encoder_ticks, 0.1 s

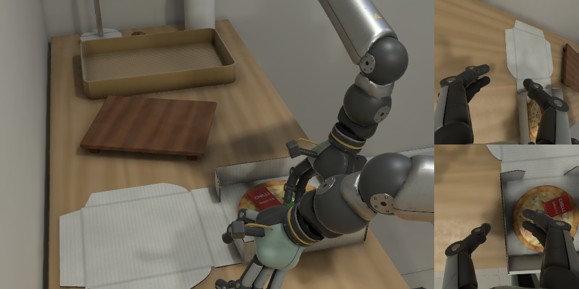R joints 101 -9 -111 98 -73 -13 -72, 476 99 103, 37 -1 -93, -1 -100 1, 57, tips 0 -38 145, 23 36 147, 0 36 147, -23 101 130. L joints 78 61 -89 102 -39 -6 -145, 650 225 140, 52 -44 -74, -13 -89 43, 59, tips 0 40 145, 23 -38 146, 0 -38 146, -23 -103 129. Torso joints 790. Base. Camera 817 842 791, -19 -81 -56, -97 23 -1
3200,1941,779,3168,1221,1897,1233,57,0,-38,145,23,36,147,0,36,147,-23,101,130,2932,2744,1039,3210,1603,1980,393,59,0,40,145,23,-38,146,0,-38,146,-23,-103,129,790,0,0,2048

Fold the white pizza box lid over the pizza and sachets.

3184,1932,766,3151,1232,1886,1225,49,0,-34,145,23,32,147,0,32,147,-23,103,129,2933,2713,1040,3176,1602,1982,392,60,0,39,145,23,-38,146,0,-38,146,-23,-103,129,790,0,0,2048
